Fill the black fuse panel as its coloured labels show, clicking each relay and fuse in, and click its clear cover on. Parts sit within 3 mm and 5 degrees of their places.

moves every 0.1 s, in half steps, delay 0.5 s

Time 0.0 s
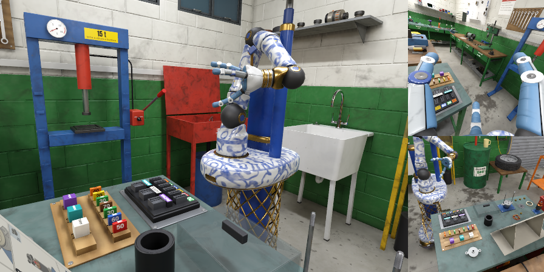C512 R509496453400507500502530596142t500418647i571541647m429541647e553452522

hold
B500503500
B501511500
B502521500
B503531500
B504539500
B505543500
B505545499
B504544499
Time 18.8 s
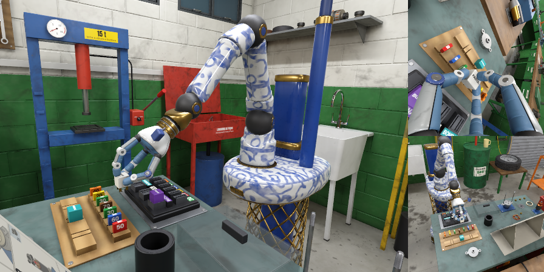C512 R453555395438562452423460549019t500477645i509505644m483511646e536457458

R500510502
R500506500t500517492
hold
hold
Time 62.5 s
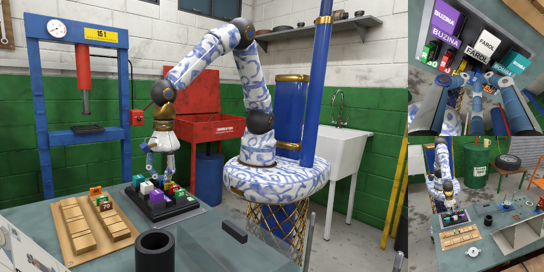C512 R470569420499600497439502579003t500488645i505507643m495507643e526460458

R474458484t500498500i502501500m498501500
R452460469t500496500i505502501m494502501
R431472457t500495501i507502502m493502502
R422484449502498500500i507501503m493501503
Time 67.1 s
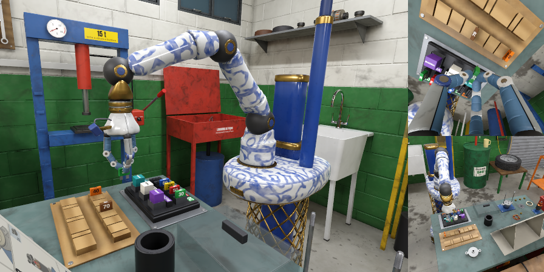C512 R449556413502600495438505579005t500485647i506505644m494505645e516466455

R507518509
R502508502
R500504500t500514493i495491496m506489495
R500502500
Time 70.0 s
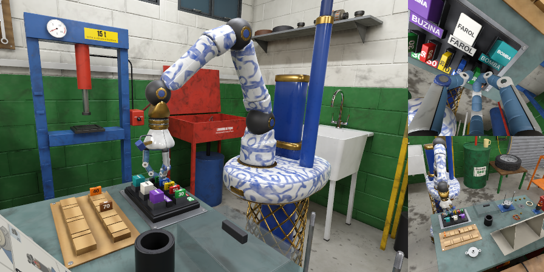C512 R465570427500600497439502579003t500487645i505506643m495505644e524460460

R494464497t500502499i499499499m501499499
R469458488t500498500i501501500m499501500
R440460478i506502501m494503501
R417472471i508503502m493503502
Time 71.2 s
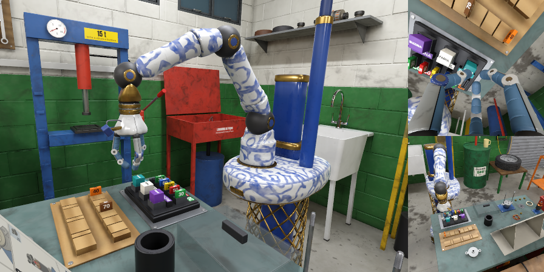C512 R442558419501600499439502579020t500482646i515509646m485509646e509472452

R490518497
R500508500
R500506500
hold
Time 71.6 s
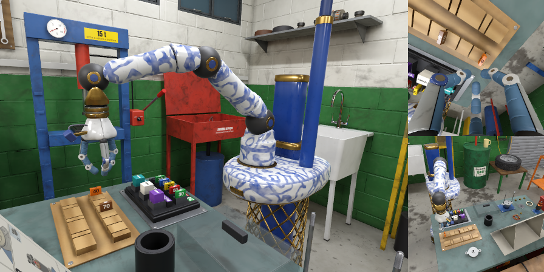C512 R424563414501600500439500579021t500481646i516509646m484509646e496489447

hold
hold
R499514504
R499528506t500501500i498499500m502499500
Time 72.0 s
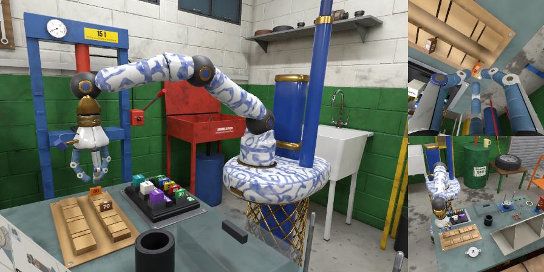C512 R422566413501600500439500579021t500481646i516510646m484509646e495491447

R499532506t500504500i496498500m504498500
R500526502500500502500
R500516500t500504501i496498500m504498500
Rt500499500i496497500m504497500
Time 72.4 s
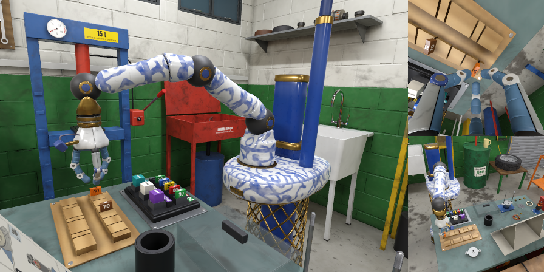C512 R422567413500600500439500579021t500481646i516510646m484509646e494491447

Ri496497500m500499500
Ri496497500m499500500
Ri495497500
Ri499499499m501499499
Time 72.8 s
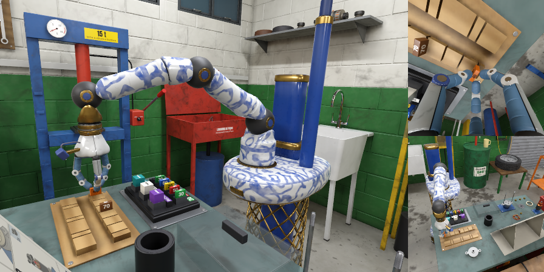C512 R422573414500600500439500579015t500484646i513508646m487508647e494492446

Rt500505498i494496496m507496496
Rt500510496i490493493m513493493
R500496500t500512494i487492491m514492491
R500480500t500511495m511493493
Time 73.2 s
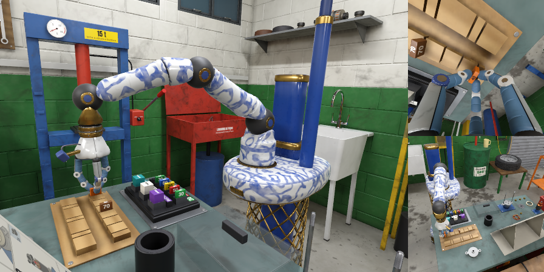C512 R422573414500600500439500579012t500483646i509506647m488507647e494492446

R504462503i488492492
R517440508m510493494
R536428519498500498500
R560434532496500497500
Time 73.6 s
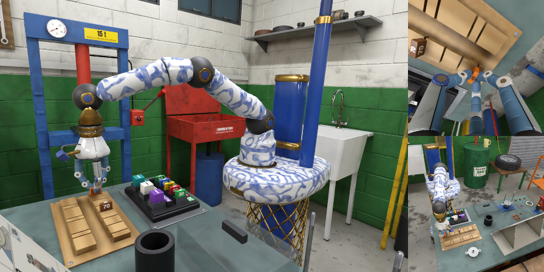C512 R422573414500600500439500579005t500484646i506505645m493505644e494492446

R579454543494500497500
R590476548495500495500
R594490551495500495500
R596502551495500495500
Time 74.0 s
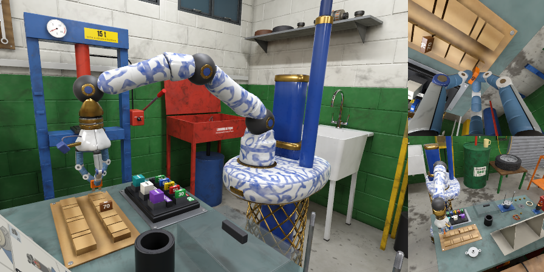C512 R424564415500600500439500579004t500484646i506505645m494505644e499484449

R594512551497500496500
R575526540
R555534529
R528530516
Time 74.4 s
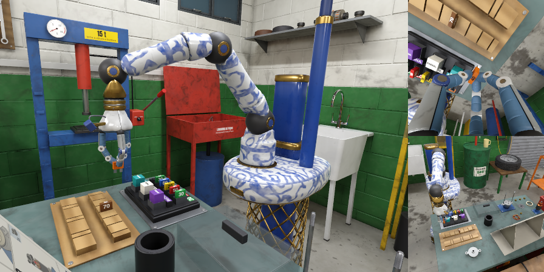C512 R441556423501600495439504579004t500484646i506505645m494505644e513466457

R509518505
R502510500
R500504500
hold
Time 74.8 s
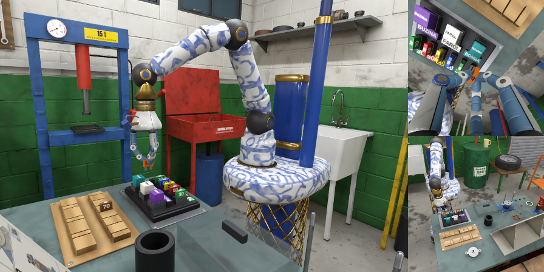C512 R459559432502600493439507579004t500484646i506505645m494505644e524459464

hold
R498512500
R498520502498500500500
R498520502
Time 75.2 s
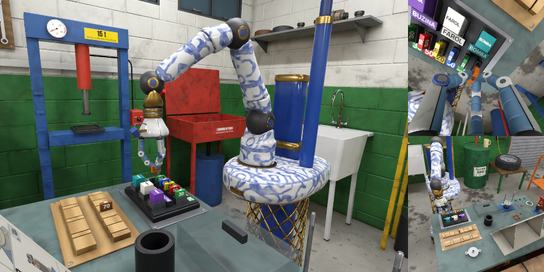C512 R461563433503600493439507579004t500484646i506505645m494505644e523459464

R500514502
R500510500
R500508500
hold
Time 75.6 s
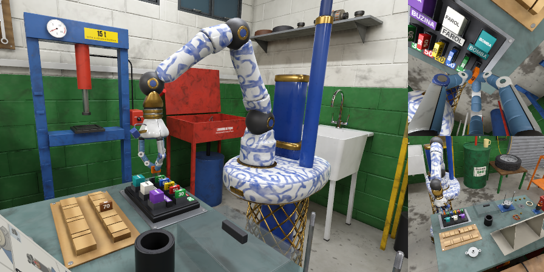C512 R461565433503600493439507579004t500484646i506505645m494505644e522460464

R500506500
hold
hold
R502500500
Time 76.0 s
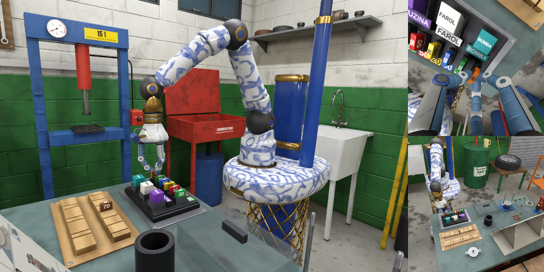C512 R460567433503600492439508579004t500484646i505505645m494505644e521460463

R502494500
R500490500
R500488500
R500492500
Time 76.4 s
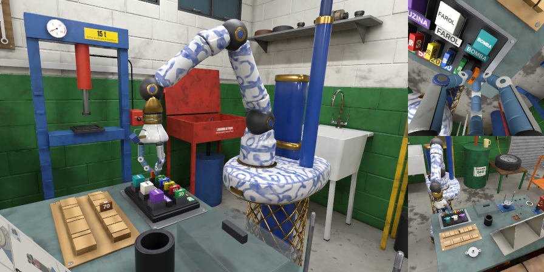C512 R460567433503600492439508579004t500485646i505505645m494505644e521460463

R500494500
hold
hold
hold
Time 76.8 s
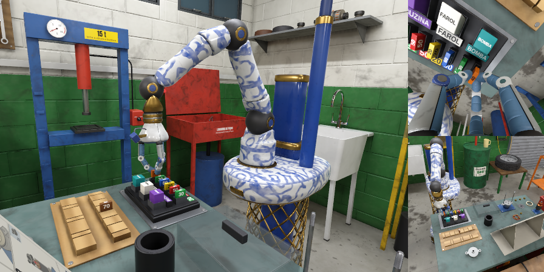C512 R461566433503600492439508579004t500484646i506505645m494505644e522460464

R500498500
hold
R500502500
R500508500
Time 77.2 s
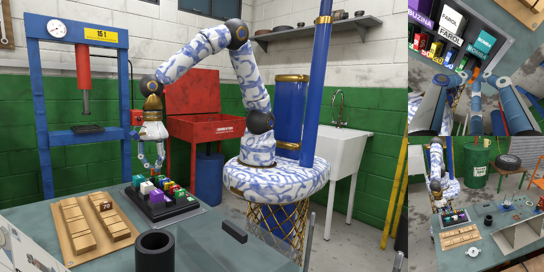C512 R461565433503600492439508579004t500484646i506505645m494505644e522459464

R500510500
R500508500
hold
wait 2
R500506500504502503500t500518491i481487485m518488487
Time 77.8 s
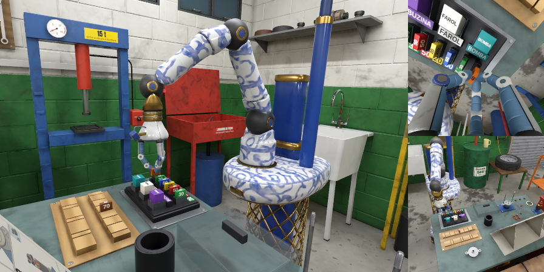C512 R461566433503600492439508579004t500484646i506505645m494505644e522460464

R500510500507502507500t500525484i472483474m527483476e501500496
R502514498t500526484i472482474
R502520500i472482473m527483475
R500522500502500500500
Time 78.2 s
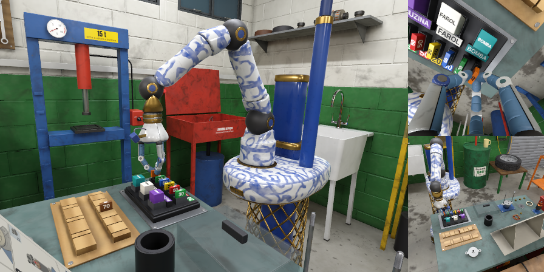C512 R460567433503600493439508579004t500484646i505505645m494505644e521460463

R500522500
Ri472482474m526483476
hold
R500512500
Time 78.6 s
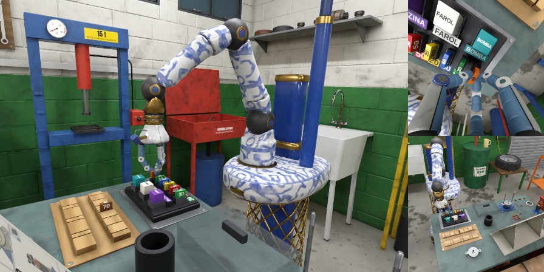C512 R461568433500600495439504579003t500486645i505505645m495505644e522460463

hold
Rt500519489i478486481m521486483
R500506500t500507497i492495495m508495495
R500498500t500499500i501500500m499500500
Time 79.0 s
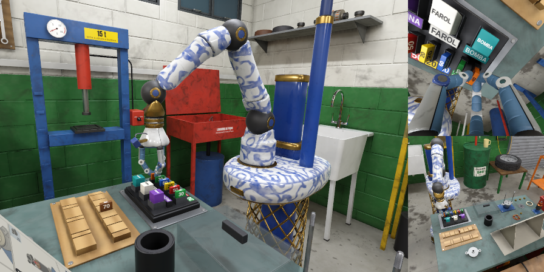C512 R460570433500600496439503580002t500486645i505505644m495505643e521460462

R500494500t500499500i501500500m499501500
R500490500
R502474498i499500499
R505458491500498500500t500499499i501500499m499500499
R525450465500488500500t500493500i509505500m491504501
R547452436500472500500t500493501i511505501m490505502
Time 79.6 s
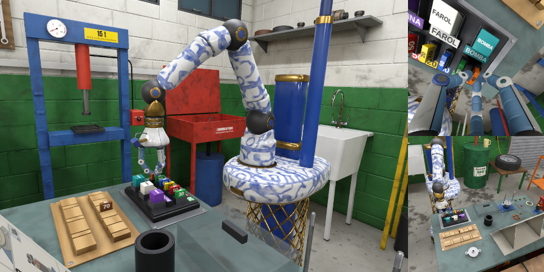C512 R461569433500600496439503580006t500484645i506506645m494506644e521460462

R564466412500454500500t500496502i510504502m490504503
R571482403500440500500
R569494404502434500500t500500501i503501501m496501501
R564496410500432500500
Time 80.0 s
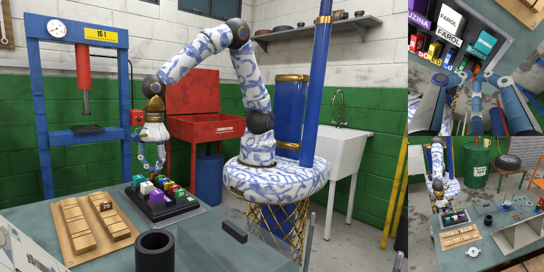C512 R462563432500600496438503579008t500483645i508506645m492506644e525458464

R562496415500432500500
R559496417500432500500
R559498417500432500500i501500500
R560498415500432500500
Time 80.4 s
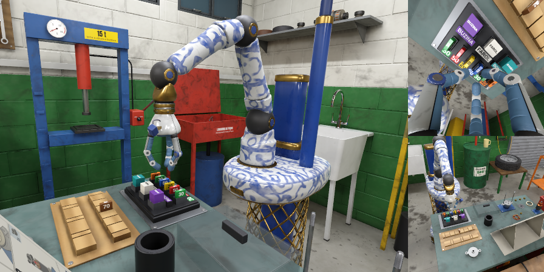C512 R475557413500600497415502552027t500478647i518511646m482511646e530457460

R564498412500434500500
R569496406500434500500
R574498401500440500500
R574500399500448500500
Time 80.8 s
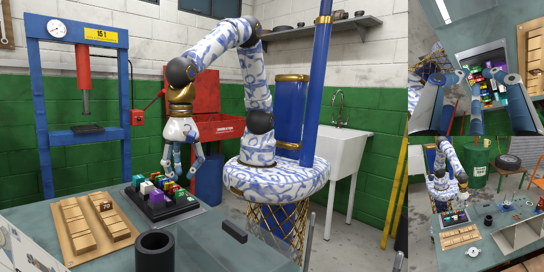C512 R488556395501600499400501505029t500478647i519511647m480511647e531460454

R564504412500468500500
R549506434
R527510463498498500500
R508510487
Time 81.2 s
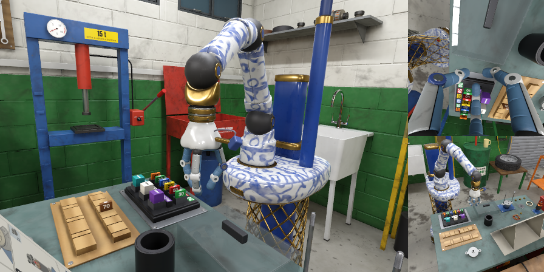C512 R501555375500600500410500457029t500478647i520511647m480511647e531465443

R500508500
R498504502
hold
hold
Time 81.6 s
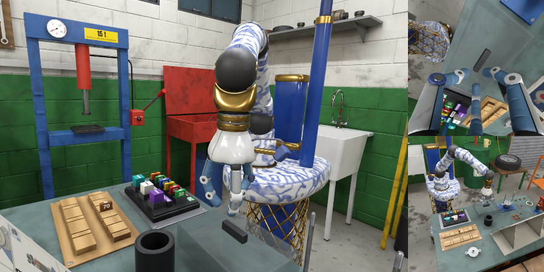C512 R514556358500600501420501441029t500478647i520511647m480511647e533473433

hold
R497508496
R493520489500502500500
R493530489
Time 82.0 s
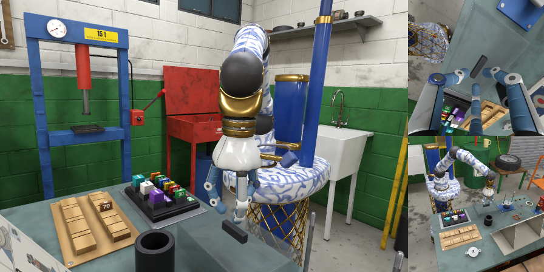C512 R514558358500600500420500441029t500478647i520511647m480511647e533473433

R497534494t500503500i497499500m502499500
R498528498t500505500i495498500m504497500
R500520500t500505500
R500512500t500500499i496497500m504497500
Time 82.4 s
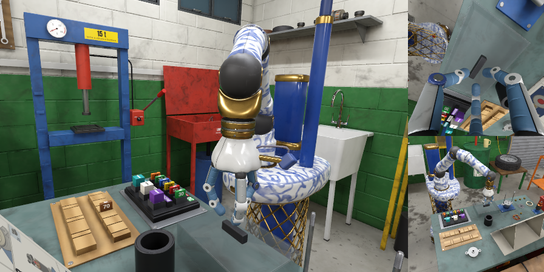C512 R513560357500600500419500441029t500478647i520511647m480511647e532474432

Ri496497500m505498500
Ri496497500m505497500
R500500500i500500499m505497500
Rt500499500m505497499
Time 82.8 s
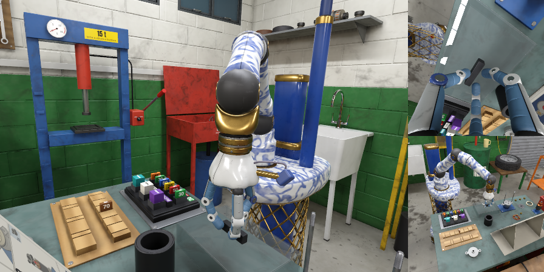C512 R512566356500600500419500441022t500481647i516510647m483509647e531476430

Rm506496499
Ri501500500m506496499
hold
Ri501500500m502499499
